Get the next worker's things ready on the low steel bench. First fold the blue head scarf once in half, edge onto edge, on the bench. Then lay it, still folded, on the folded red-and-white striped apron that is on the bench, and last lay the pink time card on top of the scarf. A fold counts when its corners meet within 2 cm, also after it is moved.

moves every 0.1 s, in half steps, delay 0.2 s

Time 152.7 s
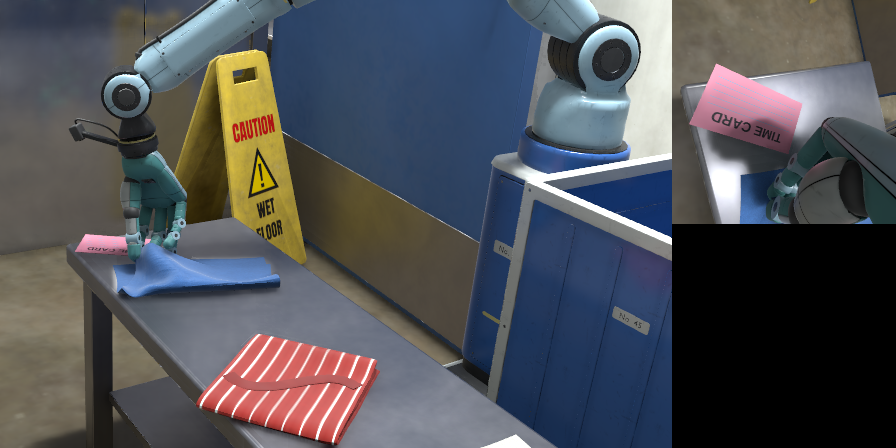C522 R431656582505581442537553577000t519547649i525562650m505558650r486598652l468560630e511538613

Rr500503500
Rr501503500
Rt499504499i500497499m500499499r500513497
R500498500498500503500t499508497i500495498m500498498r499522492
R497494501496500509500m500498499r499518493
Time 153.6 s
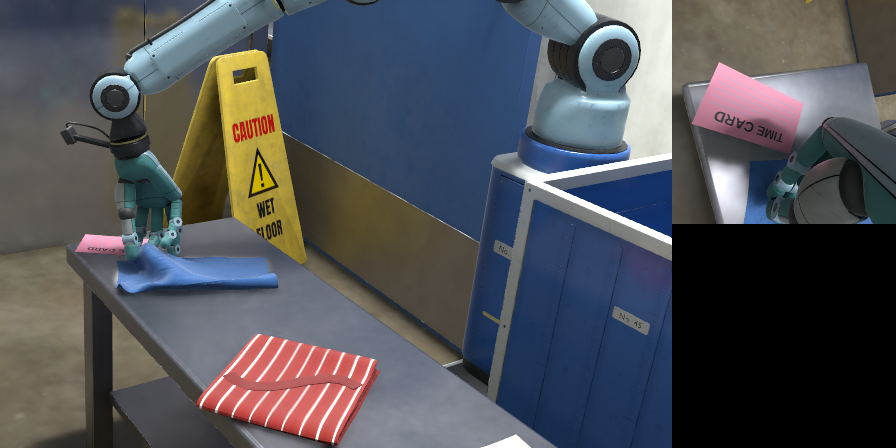C522 R430656582504581441537553576000t519547649i526562650m504558650r485613645l468560630e512537613

R490498500492500519500r500490500
R490498500492500519500r500489500
R490500500492502519500r500489500
R490498500492502519500r500489500
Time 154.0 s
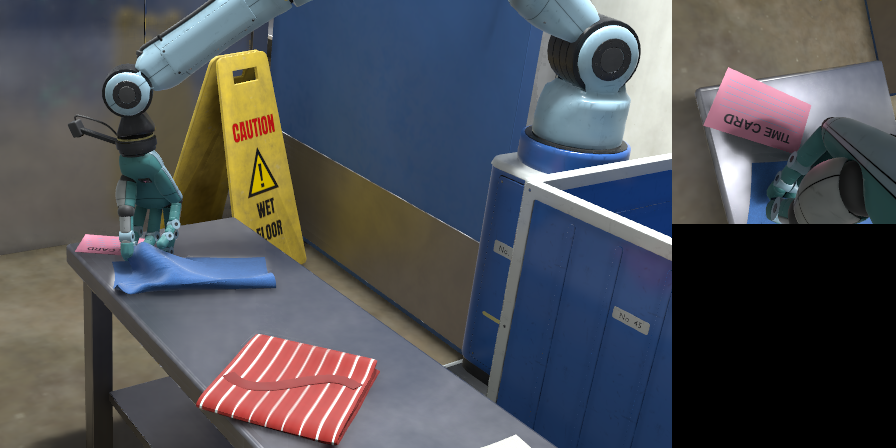C522 R428655582496578437531560573000t519547649i526562650m504558650r485603645l468560630e514532615

R490500500493502517500r500490500
R490498500493500517500r500490500
R490502500493500517500r500489500
R490502500493500517500r500489500
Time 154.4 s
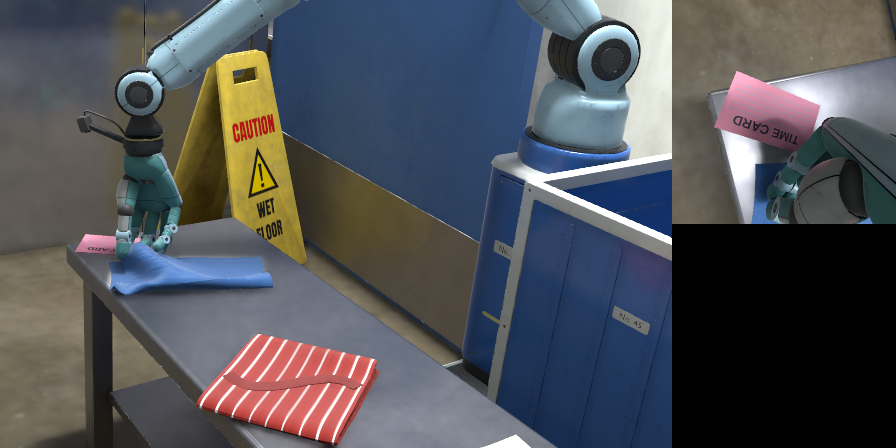C522 R426655582488574434525566570000t519547649i526562650m504558650r485589645l468560630e516529616

R493500500494500513500r500489500
Rr500489500
Rr500489500
R500500500r500489500
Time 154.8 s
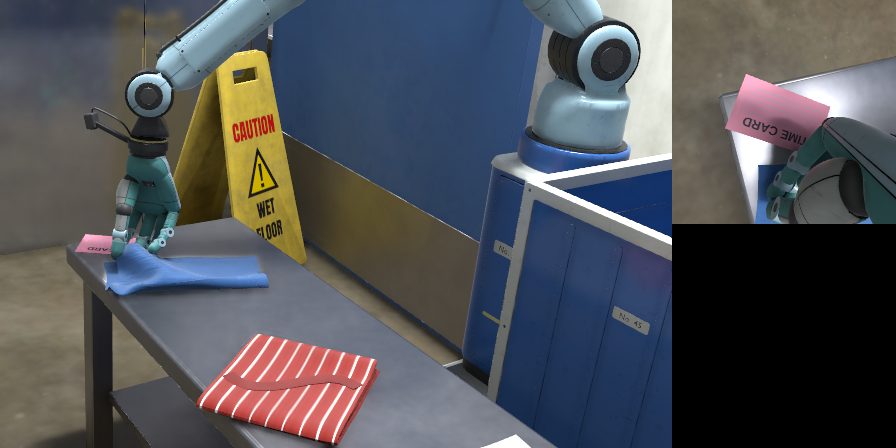C522 R424655582482570431519571568000t519547649i526562650m504558650r485574645l468560630e518527618

Rr500489500
hold
hold
hold
